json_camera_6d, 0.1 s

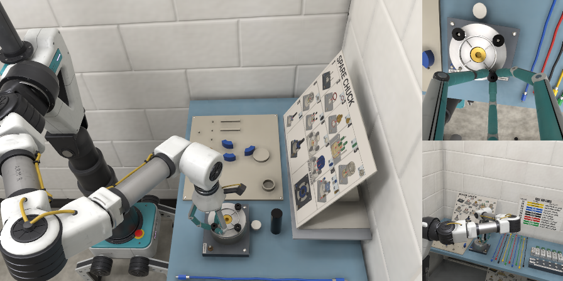R 9 239 1094, 9 64 76, -42 72 -55, 14, tips 0 -14 198, 11 7 199, -12 7 199. Base. Camera 1073, -9 -64 -76
{"arm": {"position": [0.009, 0.239, 1.094], "rotation": [0.904, 0.267, -0.332, -0.416, 0.722, -0.552], "gripper": 0.014, "thumb": [0.000, -0.014, 0.198], "index": [0.011, 0.007, 0.199], "middle": [-0.012, 0.007, 0.199]}, "base": [0.000, 0.000, 0.000]}

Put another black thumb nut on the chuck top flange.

{"arm": {"position": [0.008, 0.240, 1.094], "rotation": [0.909, 0.261, -0.326, -0.407, 0.725, -0.555], "gripper": 0.000, "thumb": [0.000, -0.004, 0.195], "index": [-0.003, 0.001, 0.193], "middle": [0.002, -0.001, 0.193]}, "base": [0.000, 0.000, 0.000]}
